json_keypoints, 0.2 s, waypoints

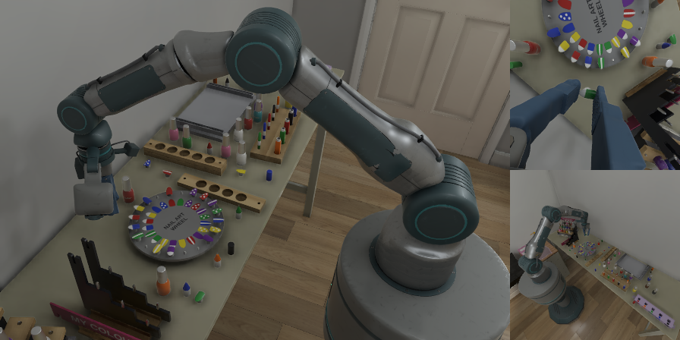R 611 303 935, -9 1 -100, -80 59 8, 25. Base. Camera -62 692 1672, 45 -62 -64, -78 -62 5
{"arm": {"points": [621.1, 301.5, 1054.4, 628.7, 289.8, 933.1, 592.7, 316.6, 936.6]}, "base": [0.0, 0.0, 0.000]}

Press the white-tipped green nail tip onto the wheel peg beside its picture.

{"arm": {"points": [600.2, 294.8, 1049.2, 603.5, 291.9, 928.9, 584.0, 296.5, 929.9]}}
